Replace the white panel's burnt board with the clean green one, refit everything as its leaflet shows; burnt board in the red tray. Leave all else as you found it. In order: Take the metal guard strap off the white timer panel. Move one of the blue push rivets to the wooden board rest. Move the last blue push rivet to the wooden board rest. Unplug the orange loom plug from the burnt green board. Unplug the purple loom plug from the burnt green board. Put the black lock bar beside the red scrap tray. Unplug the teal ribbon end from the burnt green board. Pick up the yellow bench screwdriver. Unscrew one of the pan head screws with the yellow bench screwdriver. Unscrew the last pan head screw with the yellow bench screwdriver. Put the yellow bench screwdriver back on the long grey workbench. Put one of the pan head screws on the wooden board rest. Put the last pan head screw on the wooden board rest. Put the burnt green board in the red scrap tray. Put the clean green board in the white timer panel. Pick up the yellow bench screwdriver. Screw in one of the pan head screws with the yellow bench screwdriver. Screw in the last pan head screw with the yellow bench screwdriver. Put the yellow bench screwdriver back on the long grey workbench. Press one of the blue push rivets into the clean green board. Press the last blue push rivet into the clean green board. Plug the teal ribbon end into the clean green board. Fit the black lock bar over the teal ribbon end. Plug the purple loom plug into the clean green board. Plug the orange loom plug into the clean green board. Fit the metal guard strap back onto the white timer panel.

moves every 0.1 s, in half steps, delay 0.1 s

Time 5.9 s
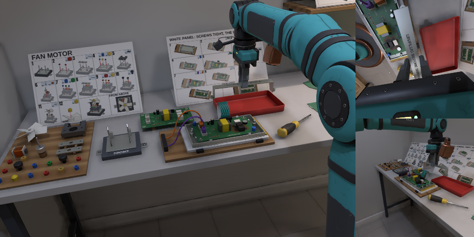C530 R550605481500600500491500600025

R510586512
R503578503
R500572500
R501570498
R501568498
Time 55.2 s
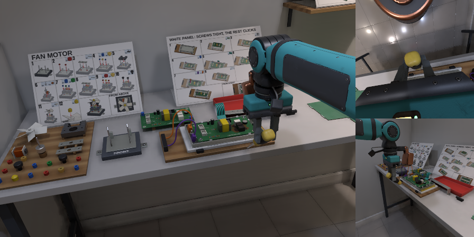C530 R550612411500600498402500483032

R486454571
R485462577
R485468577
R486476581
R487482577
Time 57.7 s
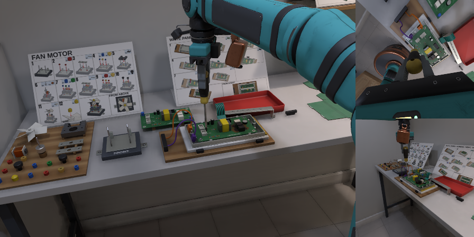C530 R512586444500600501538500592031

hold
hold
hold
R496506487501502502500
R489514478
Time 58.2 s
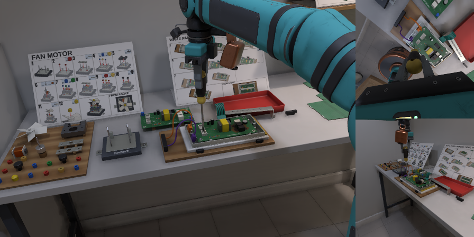C530 R511586445499600501543500590031

R489520478501500504500
R494522485
R498524494
R501520498500492500500
R502512499500456500500
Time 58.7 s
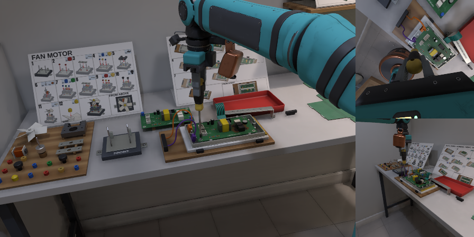C530 R509591442497600501543500590031

R502504499500412500500
R500502500500380500500
R500504500500366500500
R500502500500362500500
R500502500500362500500
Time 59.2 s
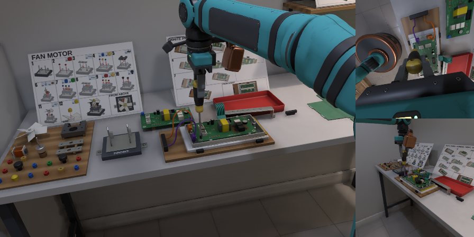C530 R509591442497600499474500597031

R500502500500362500500
R499502498500364500500
R499502498500364500500
R499502496500362500500
R499502496500362500500
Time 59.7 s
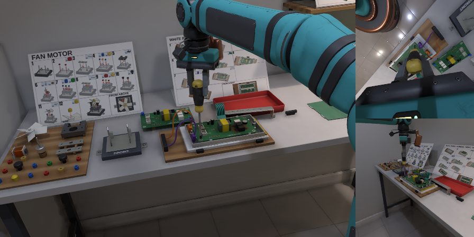C530 R509591443499600497404500529031

R499502496500362500500
R499502496500362500500
R499502496500362500500
R501502496500362500500
R501502496498364501500
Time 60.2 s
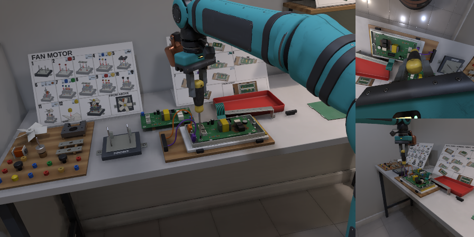C530 R508591442502600499426501433031

R503502495498364501500
R503502495498364501500
R503502495500362500500
R503502495500362500500
R503502497500362500500
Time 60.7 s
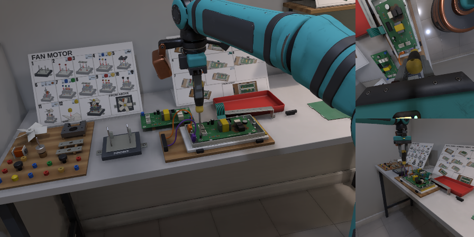C530 R508591442503600501518501402031

R503502497498362501500
R503502497500362500500
R503502497500366500500
R503502497500400500500
R502502499500444500500
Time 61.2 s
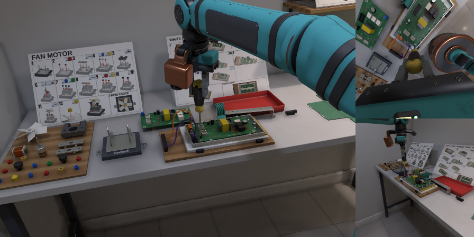C530 R509591441500600503593501463031

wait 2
R501502498
R501502498500500500500
R501498498
R501490498
R501484498498518501500
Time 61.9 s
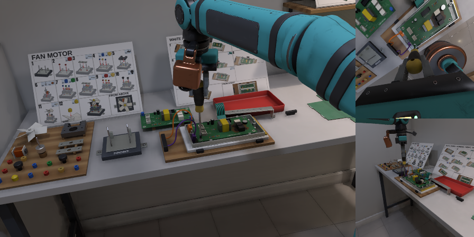C530 R509591441500600503598500478031

R501482498500560500500
R501488498500600500500
R499496498500626500500
R500498500500634500500
R500496500501636502500
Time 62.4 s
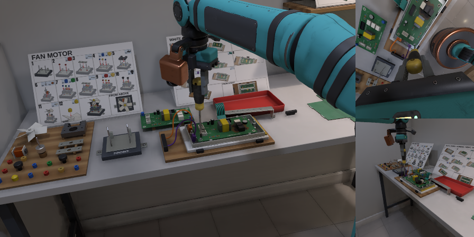C530 R508590441502600502577500436031

R500496500501636502500
R502496499501636502500
R502496499500636500500
R502496501500636500500
R502496499502636499500
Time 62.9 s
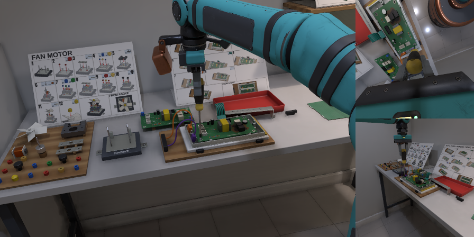C530 R508590442502600499486500401031

R502498499502636499500
R504498499500636500500
R504498501500636500500
R504496501500636500500
R504496499500636500500
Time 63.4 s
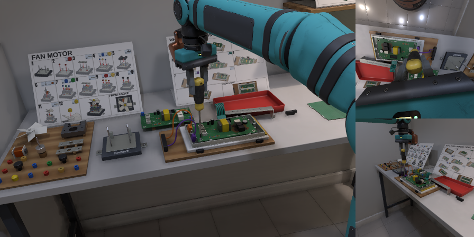C530 R508590442501600498409500460031

R503496497500638500500
R505496496500638500500
R505496496499638498500
R505496496500636500500
R503498495500636500500
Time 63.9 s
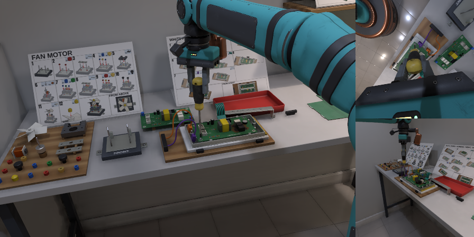C530 R509589442498600498418500557031

R503498495500636500500
R503496495500636500500
R503496497498636501500
R501498496498626501500
R501508496498588501500
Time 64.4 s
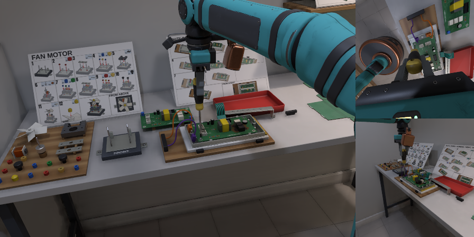C530 R509589442497600500505500600031

R501514498500534500500
R502512499500466500500
R502506499500410500500
R502502499500378500500
R500500500500366500500
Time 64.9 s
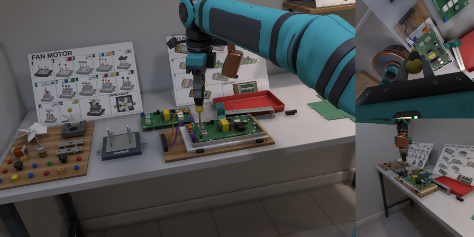C530 R509591442497600501520500598031

R500500500500362500500
R500500500500362500500
R499500498500362500500
R499500498500362500500
R499500496500362500500
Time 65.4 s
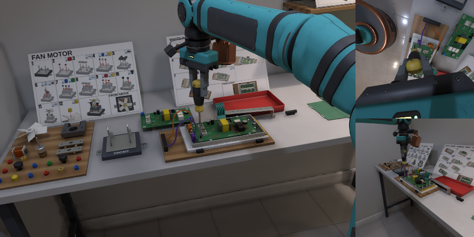C530 R509591442498600498429500570031

R499500496498362501500
R499500496498360501500
R501500496498360501500
R501500496498362501500
R500500494498362501500
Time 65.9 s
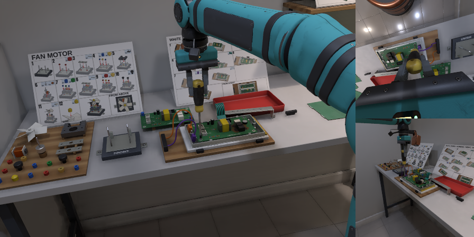C530 R508591442501600498403501475031

R500500494498362501500
R502500493498362501500
R503500495498362501500
R503500495498362501500
R503500495498362501500
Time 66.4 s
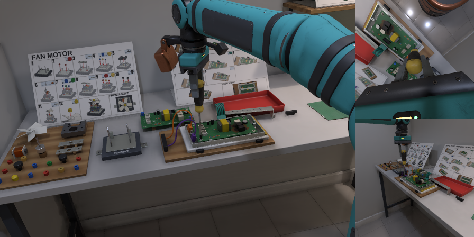C530 R508591442503600500470501405031

R503500495498362501500
R505500494500360500500
R505500494499360498500
R505502494499362498500
R503502497498368499500
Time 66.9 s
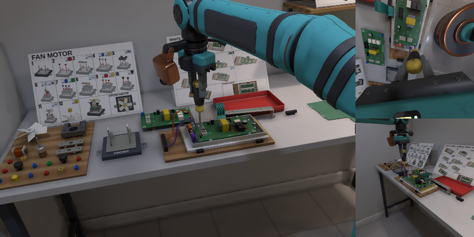C530 R508591441501600503566501425031

R504502499498402499500
hold
hold
hold
hold
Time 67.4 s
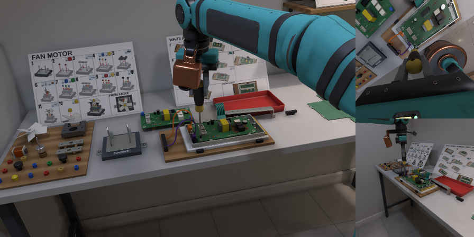C530 R509591441500600503598501478031

R501492498
R501484498500506500500
R501482498500544500500
R499486498500588500500
R499494498500622500500
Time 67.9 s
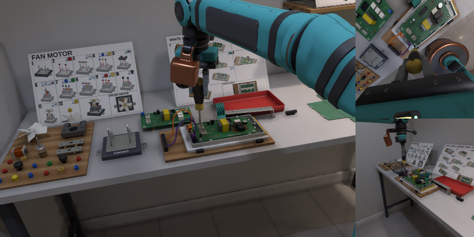C530 R509589441501600503594500465031

R500498500500634500500
R500496500500636500500
R500496500501636502500
R500496500501636502500
R502496499500636500500
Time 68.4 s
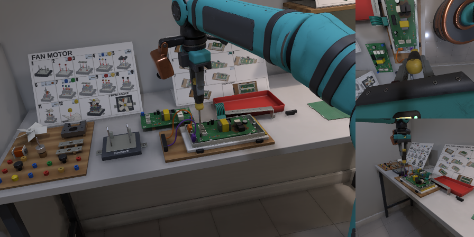C530 R508589442502600500523500403031

R502496499500636500500
R502498499502636499500
R504498499502636499500
R504496499500638500500
R504496501500638500500
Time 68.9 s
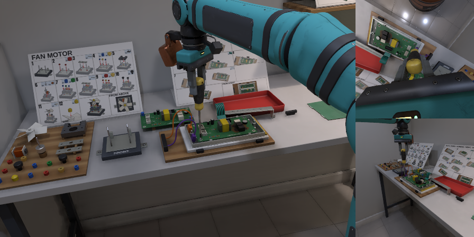C530 R508589442502600498429500429031

R504496501500638500500
R504498499500636500500
R503498497500636500500
R503498497500636500500
R503496497499636498500
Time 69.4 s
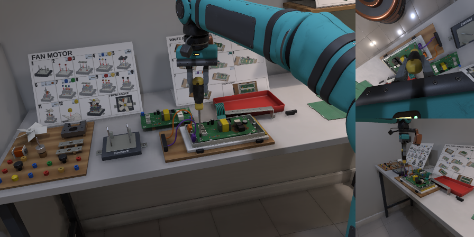C530 R509589442499600497403500524031

R505496496499636498500
R505496496500638500500
R505496494500638500500
R503496495500638500500
R501496496500636500500
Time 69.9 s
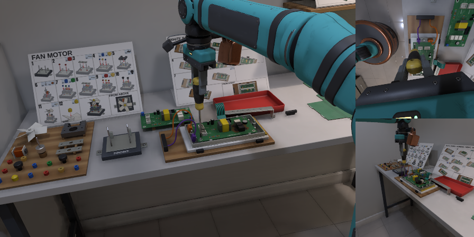C530 R509589442497600499470500595031

R501498496500634500500
R501504496500600500500
R503512497
R502514499498484501500
R502508499498424501500
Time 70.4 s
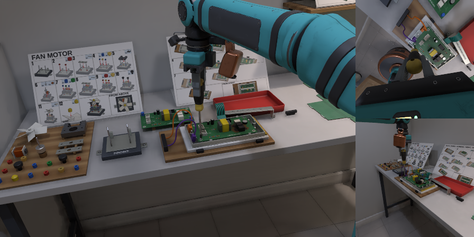C530 R509591442498600501541500591031

R502502499500384500500
R500500500500368500500
R500500500500362500500
R500500500500362500500
R499500498501362502500
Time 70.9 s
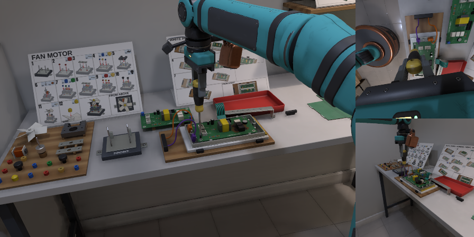C530 R509591442498600498458501591031

R499500498501362502500
R499500498500362500500
R499500498500362500500
R499500496498362501500
R499500496498362501500
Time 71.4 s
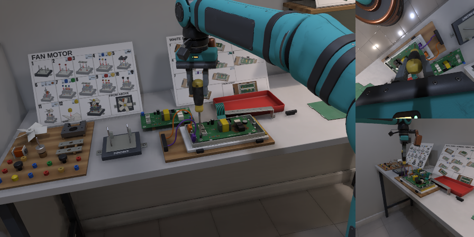C530 R508591443500600497401501512031

R499500496498362501500
R500500494498362501500
R500500494498362501500
R502500493498362501500
R503500495498362501500
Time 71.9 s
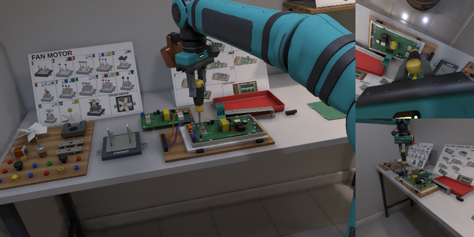C530 R508591442503600499438501422031

R503500495498362501500
R503500495498362501500
R503500495498362501500
R505500494498362501500
R505500494500362500500
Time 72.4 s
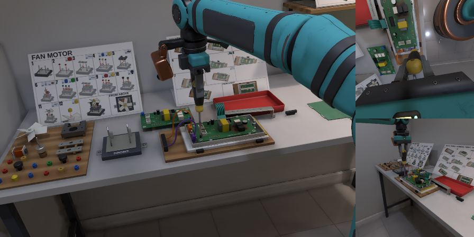C530 R508591442502600502534501406031

R505500494499362498500
R503500497499362498500
R504500499498390499500
R504500499498434499500
hold
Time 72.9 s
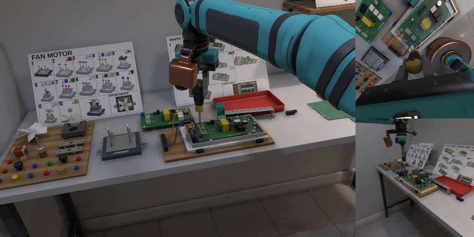C530 R508591441500600503596501472031

hold
hold
hold
R501492498
R501484498500508500500
R501484498500546500500
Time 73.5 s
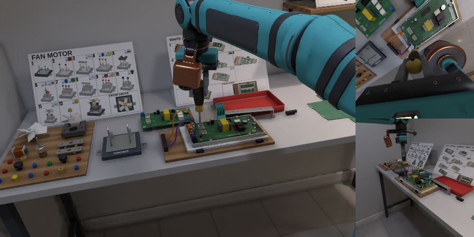C530 R508591441500600503598500478031

R501488498500588500500
R500494500500620500500
R500496500500632500500
R500496500500636500500
R500496500501636502500
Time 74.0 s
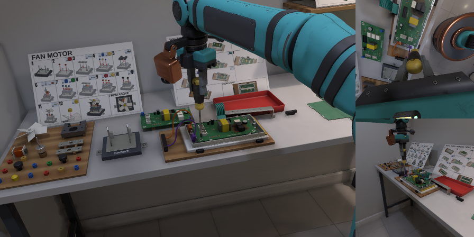C530 R508589442502600501560500420031

R500496500502636501500
R502496499502636499500
R502496499500638500500
R502498499500638500500
R502498501500638500500
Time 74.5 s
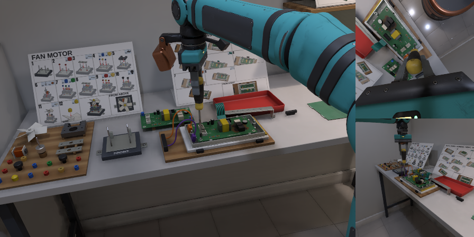C530 R508589442502600499463500407031

R504498501502636499500
R504496499502636499500
R504496499500636500500
R504496499500636500500
R504498499500636500500
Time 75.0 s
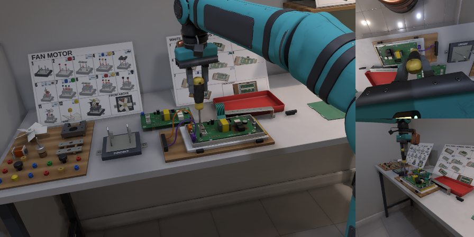C530 R508589443500600497401500483031

R503498497500636500500
R505496496500638500500
R505496496500638500500
R505496496500638500500
R503498495500636500500
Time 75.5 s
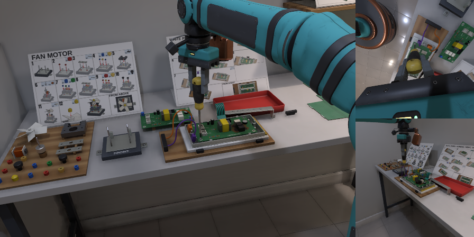C530 R509589443498600498434500575031

R503496495500636500500
R503496495500636500500
R501498496498634501500
R501504496498600501500
R501512498
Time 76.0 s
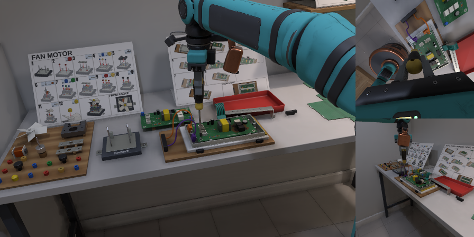C530 R509589442497600501528500596031

R502512499500484500500
R502508499500424500500
R502502499500384500500
R500500500500368500500
R500500500500364500500
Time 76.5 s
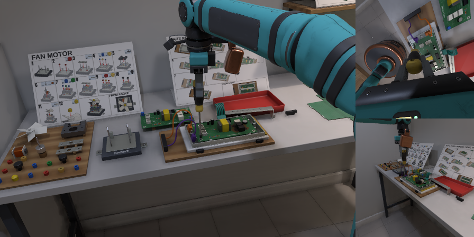C530 R509591442497600499497501600031

R500500500500362500500
R499500498501362502500
R499500498501362502500
R499500498501362502500
R499500498501362502500
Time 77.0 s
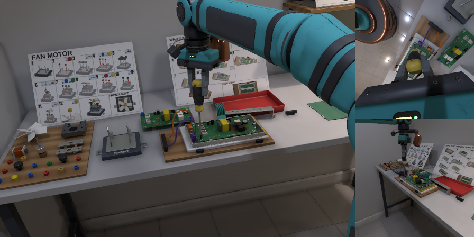C530 R509591443499600497413501550031

R499500496500362500500
R499502496500364500500
R499502496500364500500
R501502496498362501500
R501502496498362501500
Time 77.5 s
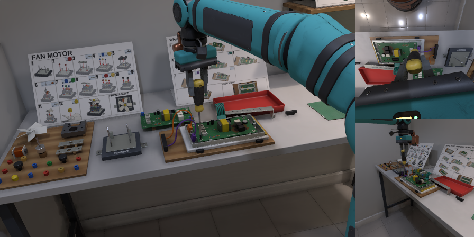C530 R508591442502600498412501453031

R501502496498362501500
R503502495498362501500
R503502495498362501500
R503502495500362500500
R503502495500362500500
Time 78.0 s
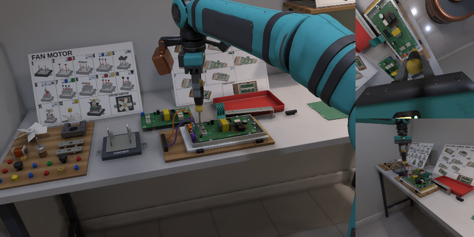C530 R508591442503600500495500400031

R503502495500362500500
R505502494500362500500
R505502496500362500500
R505502496499364498500
R504502499499392498500
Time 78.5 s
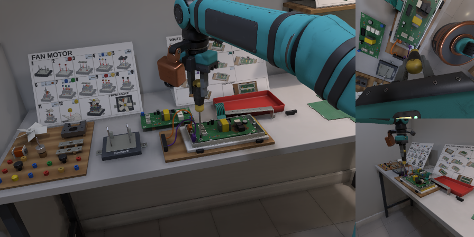C530 R508591441501600503582501443031

R502502499499434498500
hold
R501502498
hold
hold
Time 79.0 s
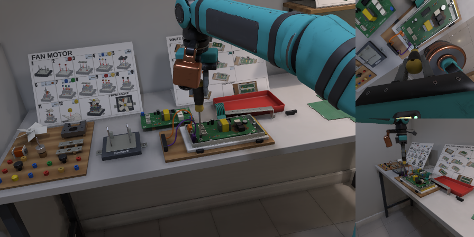C530 R508591441500600503598500479031

R504492499
R502484499500508500500
R502482499500546500500
R501486498500590500500
R499494498500622500500
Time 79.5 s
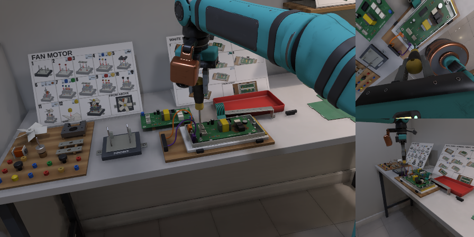C530 R509589442501600503594500465031

R499496498500632500500
R500498500500636500500
R500496500501636502500
R500496500501636502500
R502496499500636500500
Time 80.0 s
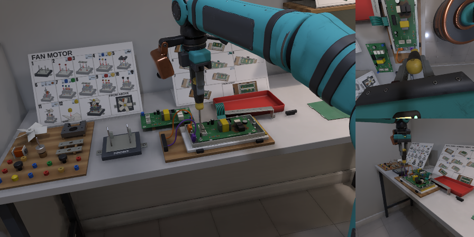C530 R508589442502600500523500403031

R502496499500636500500
R502498499502636499500
R502498499502636499500
R504498499502638499500
R504496501500638500500
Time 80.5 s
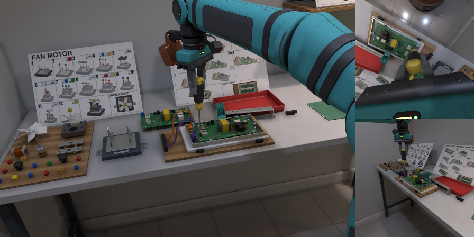C530 R508589442502600498429500429031

R504496499500638500500
R504496499500636500500
R503498497500636500500
R505496496500636500500
R505496496500636500500
